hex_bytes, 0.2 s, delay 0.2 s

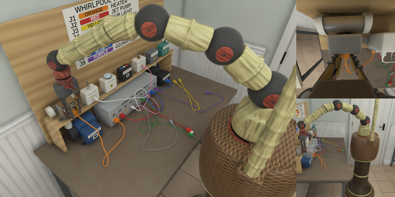R -353 692 736, 1 100 1, 62 -1 79, 31. Base. Camera 1777, 0 64 77, 100 1 0

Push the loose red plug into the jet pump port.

8108007D5800800800B90800800800
